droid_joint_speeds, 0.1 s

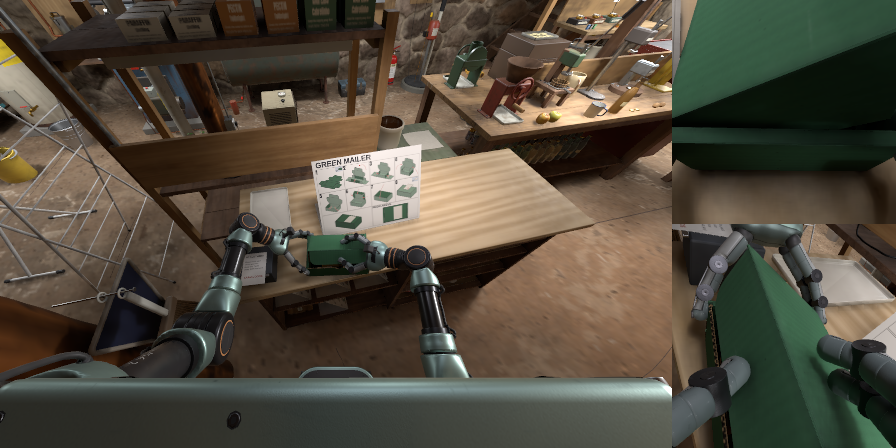R joints -2 -3 95 60 -70 -11, 491 -27 983, 37 83 -41, 90 -22 36, 43, tips 0 -29 145, 12 27 146, -12 34 146. L joints 21 5 65 52 -88 -4, 525 103 914, 0 -74 -67, -100 -1 0, 126, tips 0 75 145, 12 -73 146, -12 -73 146. Torso joints 865. Base. Head 0 53. Camera 127 0 1619, 60 0 -80, 0 -100 0

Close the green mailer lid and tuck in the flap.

[-0.02, 0.02, -0.13, 0.28, 0.16, -0.44, 0.81, 0.000, 0.000, 0.000, 0.000, -0.015, -0.001, 0.000, 0.000, 0.000, 0.00, 0.00, -0.01, 0.00, 0.00, 0.00, 0.08, 0.000, 0.000, 0.000, 0.000, 0.000, 0.000, 0.000, 0.000, 0.000, 0.000, 0.000, 0.000, 0.00, 0.00, 0.00]
